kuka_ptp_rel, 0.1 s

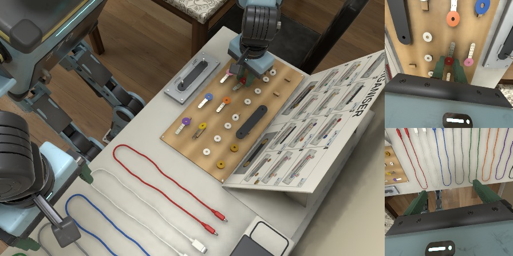R joints 146 65 -82 110 -68 114 -130, 425 -345 272, 0 1 -100, 0 -100 -1, 110. L joints 121 44 -97 109 87 -83 -40, 493 201 19, 0 0 -100, -97 25 0, 21. Torso joints 344. Base. Camera 660 -363 813, -23 40 -89, 84 53 2

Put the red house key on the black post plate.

L: PTP_REL {A1 0.52, A2 0.08, A3 0.39, A4 0.17, A5 0.57, A6 -0.61, A7 0.02}
L: GRIP(13.2)
